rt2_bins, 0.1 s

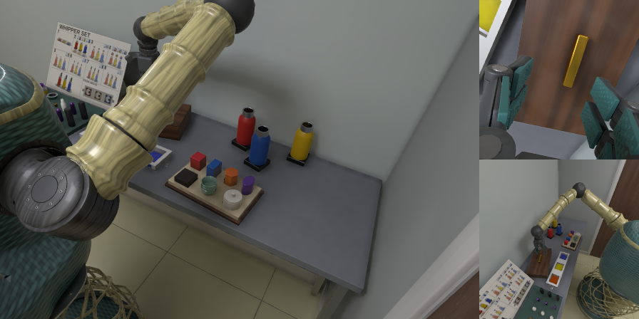R 695 157 171, 1 1 -100, 95 32 1, 65. Base. Camera -137 -627 765, 71 32 -63, 48 -87 10

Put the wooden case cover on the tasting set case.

0 130 132 125 128 128 128 107 128 128 128
